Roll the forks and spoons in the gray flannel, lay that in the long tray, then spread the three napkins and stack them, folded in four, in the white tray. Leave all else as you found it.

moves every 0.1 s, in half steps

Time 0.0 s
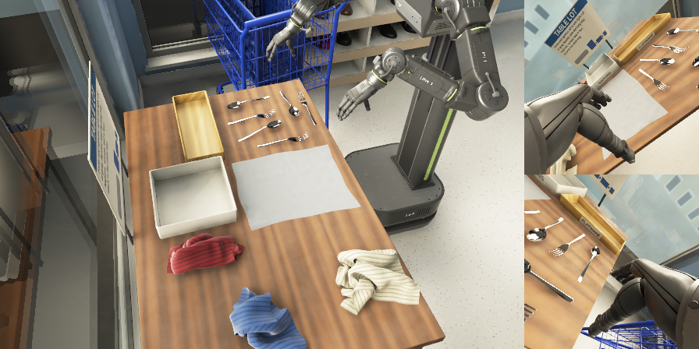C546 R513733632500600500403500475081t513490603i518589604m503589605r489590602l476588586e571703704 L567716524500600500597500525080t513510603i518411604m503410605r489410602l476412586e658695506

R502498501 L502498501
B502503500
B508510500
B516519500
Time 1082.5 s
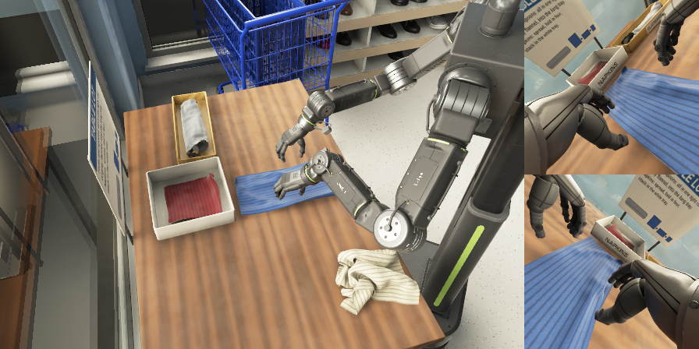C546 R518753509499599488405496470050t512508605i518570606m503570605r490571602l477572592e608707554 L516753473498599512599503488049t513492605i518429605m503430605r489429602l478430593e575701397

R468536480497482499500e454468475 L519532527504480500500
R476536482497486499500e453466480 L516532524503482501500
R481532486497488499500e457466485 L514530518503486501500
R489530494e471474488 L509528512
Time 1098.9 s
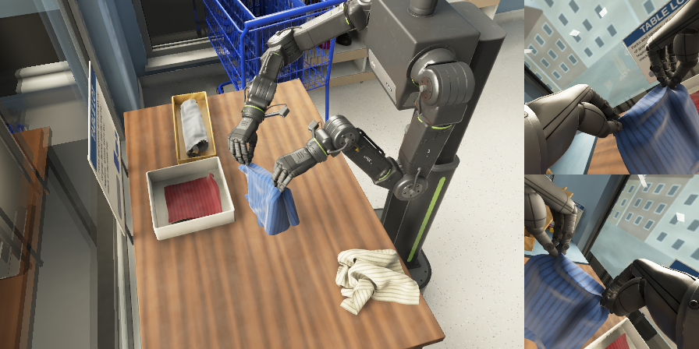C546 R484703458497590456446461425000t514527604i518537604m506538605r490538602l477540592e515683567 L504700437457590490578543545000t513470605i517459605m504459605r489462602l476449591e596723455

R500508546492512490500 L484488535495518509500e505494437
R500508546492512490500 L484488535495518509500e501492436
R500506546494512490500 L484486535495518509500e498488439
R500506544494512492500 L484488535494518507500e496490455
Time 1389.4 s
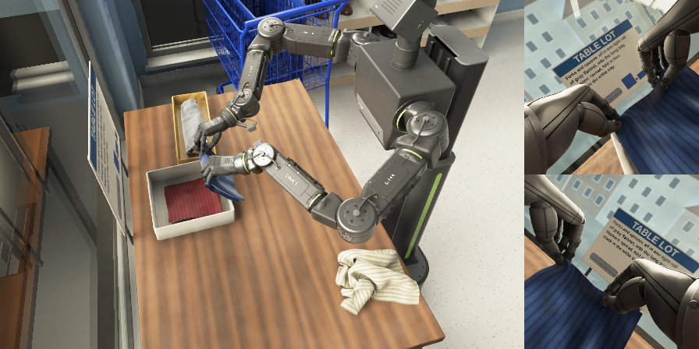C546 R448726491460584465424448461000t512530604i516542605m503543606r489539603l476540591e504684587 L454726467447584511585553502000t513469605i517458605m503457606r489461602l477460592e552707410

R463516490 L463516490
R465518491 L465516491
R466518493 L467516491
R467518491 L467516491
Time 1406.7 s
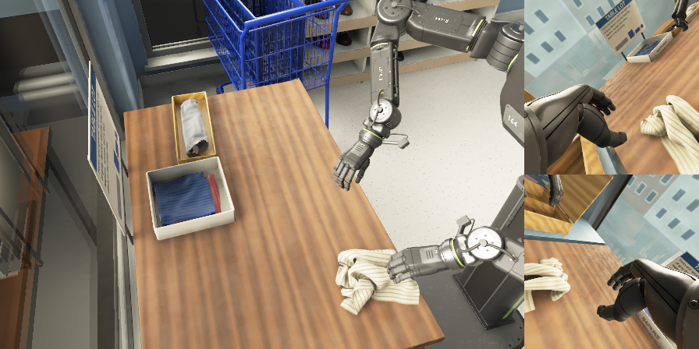C546 R556716448489598481426479436037t512515604i517564605m503565605r489565602l477567591e589643537 L576716381481598510598519497040t513487605i517434605m503434606r489434602l476432592e660662323

R515518488504466501500t500499500 L513520506499504497500
R513520487504466501500 L511520506499504497500
R513518487504466501500 L511520506499504497500
R513518487504466501500 L511520506499506497500
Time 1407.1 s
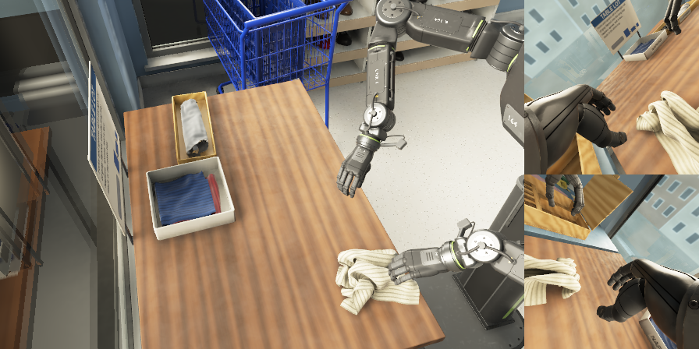C546 R558720445492598482442481421038t512514604i517565605m503565605r489565602l477567592e588642535 L578720382483598509598518494040t513487605i517434605m503434606r489434602l476432592e660663323

R515518486504466501500 L511518506497506497500
R515520488504466501500 L511518506
R515520486503466503500 L511518506497504497500
R513518487503466503500 L511520506
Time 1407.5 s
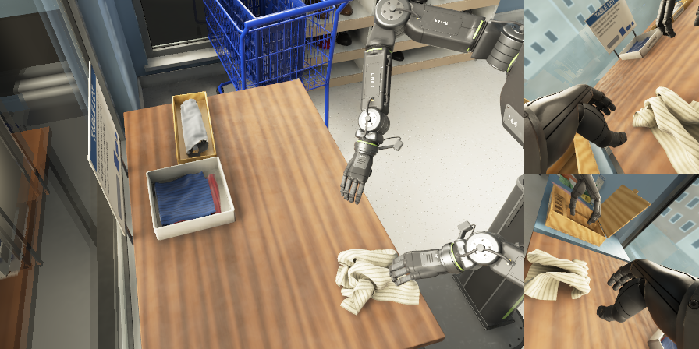C546 R560724443495598482460482410038t512514604i517565605m503565605r489565602l477567592e586640531 L580723383485599508598516491040t513487605i517434605m503434606r489434602l476432592e660664323

R513518487503466503500 L511520506499504497500
R515518486504466501500 L511520506499504497500
R515520486504464501500 L513520506499504497500
R515520486504464501500 L513520506497504497500
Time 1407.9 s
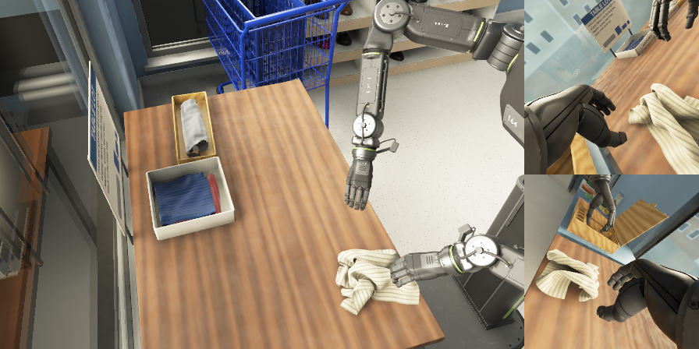C546 R563727440497599483479483404038t512514604i517565605m503565605r489565602l477567592e583638524 L581727383487599508598514489040t513487605i517434605m503434606r489434602l476432592e660666324

R513518485504466501500 L511520506497504497500
R515518488504466501500 L510518508497506497500
R515518488504466501500 L510518508
R515518488503466503500 L511518506499504497500
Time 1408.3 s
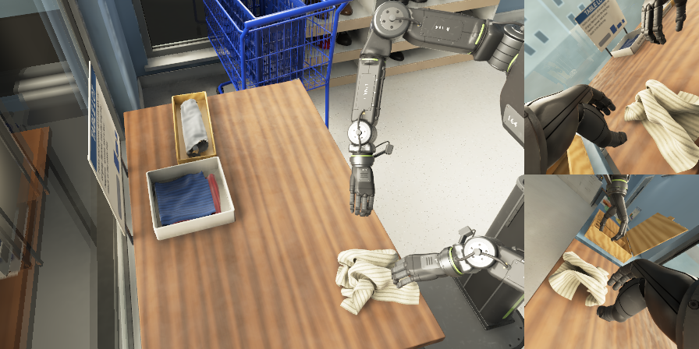C546 R565731438500599485498485401038t512514604i517565605m503565605r489565602l477567592e581637517 L583730384488599507598512486040t513487605i517434605m503434606r489434602l476432592e659667324

R515518486503466503500 L511520506499504497500
R515520486505466504500e490510454 L511520506497504497500
R513520485506466502500 L511520506497504497500
R513520487506466502500 L511520506497504497500
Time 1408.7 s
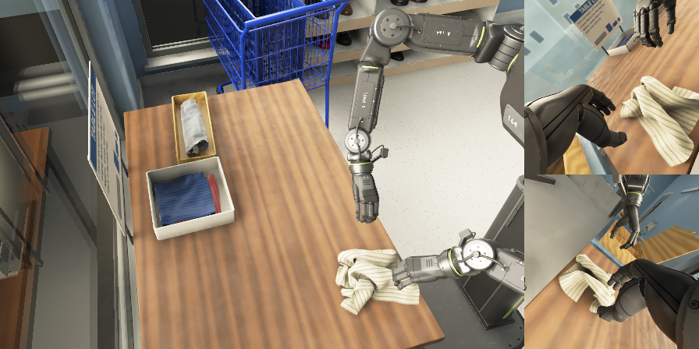C546 R567734436501599488518488402038t512514604i517565605m503565605r489565602l477567592e579638510 L584734385490599505598510484040t513487605i517434605m503434606r489434602l476432592e659668325

R515518488504466501500e494516462 L510520508499504497500
R515518488504466501500e494524466 L510518508499504497500
R515518486504466501500e496526469 L512518508499504497500
R515520488503466503500e496530473 L513518506497504497500
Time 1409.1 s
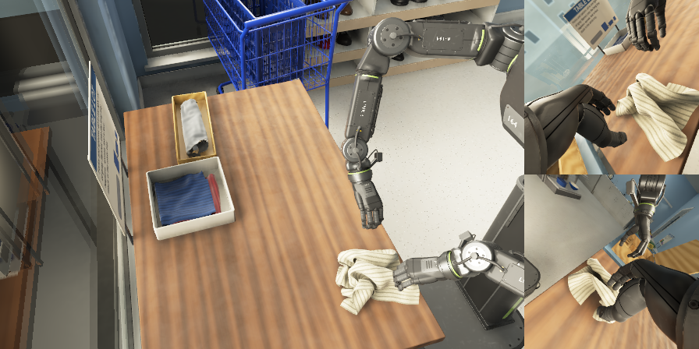C546 R569737433502600491537490408038t512514604i517565605m503565605r489565602l477567592e578641504 L586737386492600505598509481040t513487605i517434605m503434606r489434602l476432592e659670325

R515520486503466503500e496534473 L513520506497506497500
R513520487503466503500e497532472 L511520506
R513518485504466501500e499534470 L510520508499504497500e497506501
R515520488504466501500e499536470 L510520508499504497500e491502503
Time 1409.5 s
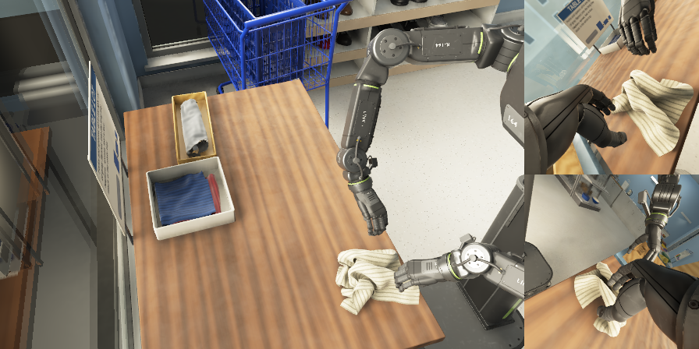C546 R571741431503600493555493417038t512514604i517565605m503565605r489565602l477567592e578646499 L588741387494600504597507479040t513487605i517434605m503434606r489434602l476432592e658671326

R515518486504466501500e501538473 L511518506497504497500e492504504
R515520488503466503500e503538472 L511518506496504499500e492504504
R515518488503466503500e503538472 L510518508497504497500
R515518486503464503500e506538470 L510520508499504497500
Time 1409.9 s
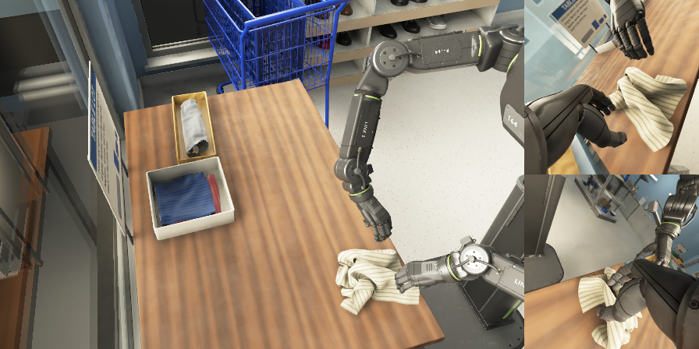C546 R573744429503600496571495429038t512514604i517565605m503565605r489565602l477567592e578652495 L589744387495600502597505476040t513487605i517434605m503434606r489434602l476432592e657671326

R515520488503466503500e506544470 L510520508499504497500
R515522486504466501500e509544467 L511520506499504497500
R515522488504468501500e510544470 L511522506497504497500
R514528490504474501500e512544470 L508528507
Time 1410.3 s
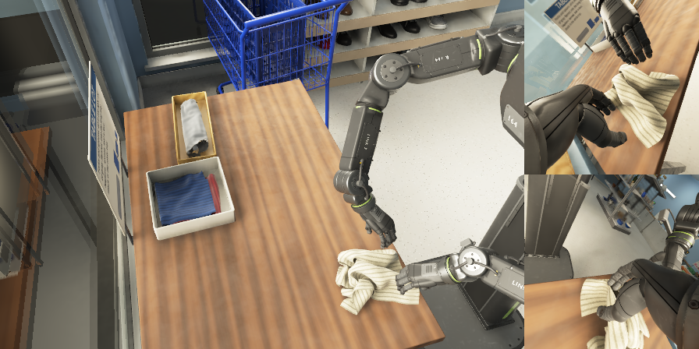C546 R575748426503600498583497445038t512514604i517565605m503565605r489565602l477567592e579659490 L591748388497600501597503474040t513487605i517434605m503434606r489434602l476432592e657673327

R511536491501484503500e513550479 L506536506498502499500
R511544493e514556484 L502544507
R509550492e518560489 L501550504
R510552495e519560487 L501552504
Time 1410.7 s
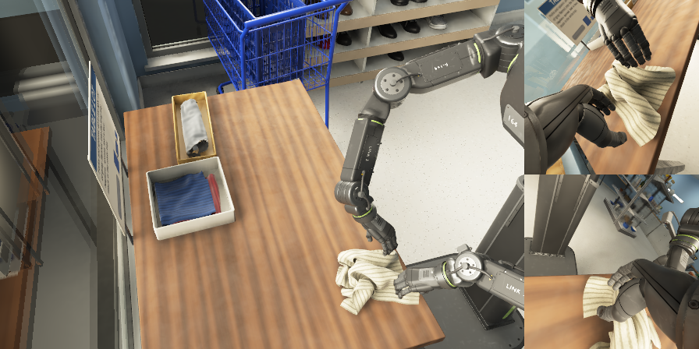C546 R576755424502600499586498449038t512514604i517565605m503565605r489565602l477567592e581667487 L591756389497600501596503473040t513487605i517434605m503434606r489434602l476432592e656677329

R508550494e521554486 L501550504
R508544496 L501542504
R508534496 L503534505
R506526500 L501526503
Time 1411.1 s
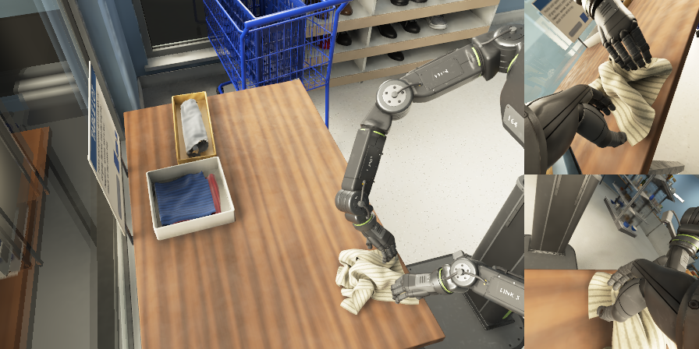C546 R577763423502600499586498449038t512514604i517565605m503565605r490565602l477567592e584675485 L591763389497600501596503473040t513487605i517434605m503434606r489434602l476432592e655681331

R504520499 L501520503
R502518501 L501518503
R502516501 L501516503
R504516501 L501516503
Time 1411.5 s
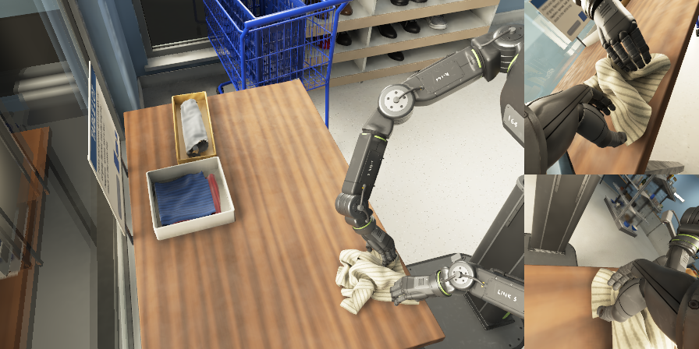C546 R578766423502600499586498449038t512514604i517565605m503565605r490565602l477567592e586678483 L591766389497600501596503473040t513487605i517434605m503434606r489434602l476432592e655683333

R504514501 L501516503
R502512501 L501512503
R502508501 L501508503
L501504503
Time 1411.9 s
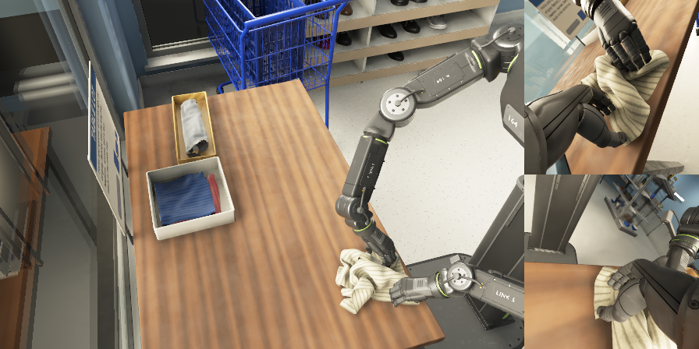C546 R578768423502600499586498449038t512514604i517565605m503565605r490565602l477567592e587679482 L591768389497600501596503473040t512487605i517434605m503434606r489434602l476432592e655684334

hold
R501504503
hold
Lt501500500
hold
Rt500505500i500495500m500495500r500495500l500497500 Lt501495500i500505500m500506500r500505500l500505500
hold
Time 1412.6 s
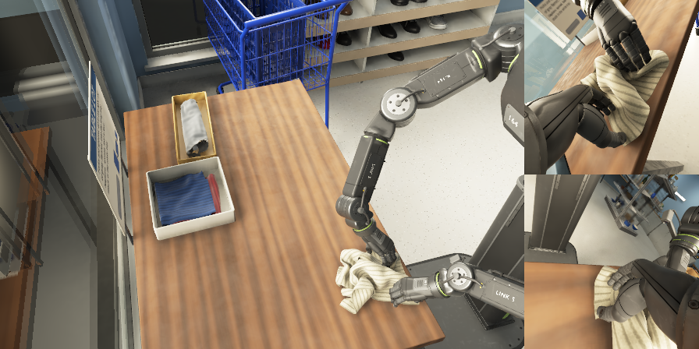C546 R578768423501600499586498449037t512514604i517564605m503564605r490564602l477566592e587679482 L591768389498600501596503473039t512487604i517435605m503435606r489435602l476433592e655684334

Ri500495500m500495500r500495500l500497500 Li500505500m500506500r500505500l500505500
Rt500505500i500495500m500495500r500495500l500497500 Lt500495500i500505500m500506500r500505500l500505500
Ri500495500m500495500r500495500l500496500 Li500505500m500506500r500505500l501505500
Rt500505500i500495500m500495500r500495500 Lt500495500i500505500m500506500r500505500l501505500
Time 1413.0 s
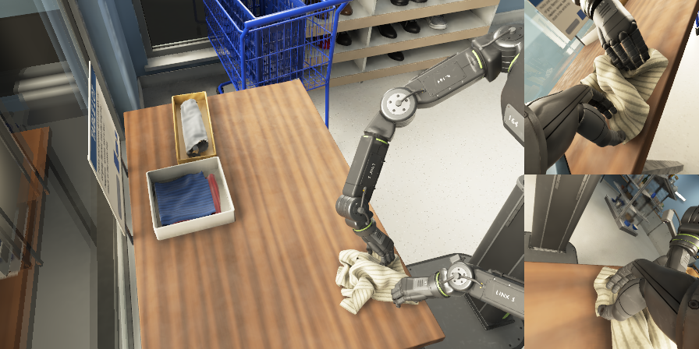C546 R578768423501600499586498449028t512516604i517557605m503557605r490557602l477562592e587679481 L591768389498600501596502473029t512484605i517442605m503443606r489441602l477440592e655684334

Rt500505500i500495500m500495500r500495500l500496500 Lt501495500i500505500m500506500r500505500l500505500
Rt500505500i500495500m500495500r500495500l500495500 Lt501494500i500505500m500506500r500504500l500505500
Rt500506500i500495500m500495500r500495500l500495500 Lt501494500i500505500m500506500r500505500l500505500
Rt501506500i500495500m500495500r500494500l500494500 Lt501494500i500506500m500506500r500505500l500505500
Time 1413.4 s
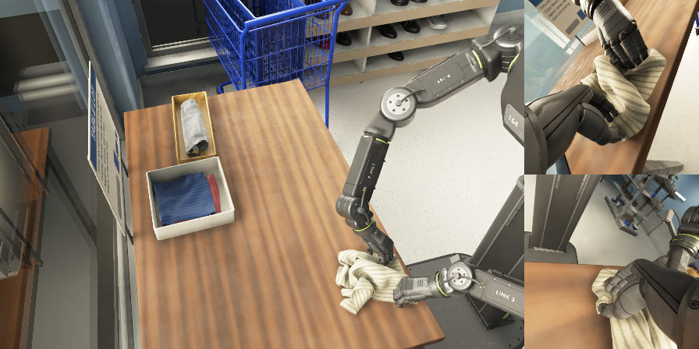C546 R578768423501600499586498449019t512519605i517551605m503551605r489551602l477556592e587679482 L591768389498600501596502473019t512481605i517448605m503451606r489447602l477446592e655684334

Rt501507500i500494500m500495500r500494500l500494500 Lt500493500i500506500m500506500r500505500l500505500
Rt501507500i500494500m500495500r500494500l500494500 Lt500493500i500506500m500506500r500505500l500505500
Rt500507500i500494500m500495500r500494500l500493500 Lt500493500i500506500m500506500r500505500l500505500
Rt500508499i500494499m500495500r500494500l501493499 Lt500493499i500506499m500506499r500505500l500505500
